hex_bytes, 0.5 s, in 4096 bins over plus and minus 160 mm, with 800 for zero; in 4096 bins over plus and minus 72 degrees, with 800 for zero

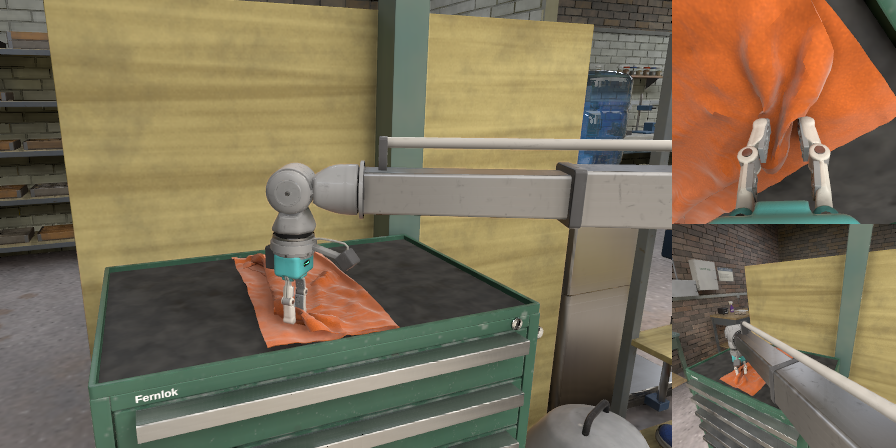R -63 329 727, 0 100 0, -40 0 -92, 23. Camera 1306, 0 25 97, 100 0 0

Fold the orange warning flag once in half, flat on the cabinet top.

800800800800800800FF7
